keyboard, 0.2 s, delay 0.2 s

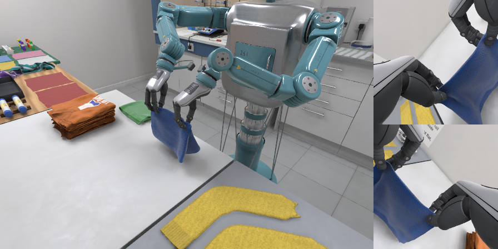R -107 371 690, -4 100 -7, -58 -7 -81, 5, tips 17 36 125, 21 56 126, 3 55 126. L -10 370 587, -6 100 -3, 84 7 54, 4, tips 16 -33 125, 22 -52 126, 4 -52 126. Base. Camera 1364, 0 54 84, 100 0 0

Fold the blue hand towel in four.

R> a1 f2 s1 k4 j3 x5 L> a1 f2 s2 k3 j5 x4
